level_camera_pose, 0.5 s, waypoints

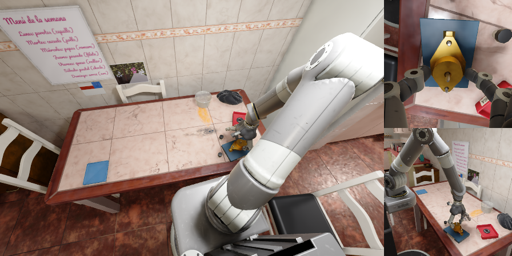R 293 806 469, 0 100 0, -38 0 93, 58, tips 0 -41 176, 30 112 167, 0 39 178, -30 112 167. Base. Camera 902, 0 82 58, 100 0 0
R573702367500600500462500593058t500500500i500500500m500500500r500500500 B500500500

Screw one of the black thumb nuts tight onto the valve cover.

R571694369500600499461501592041t500511500i500512490m500488500r500512490 B500500501
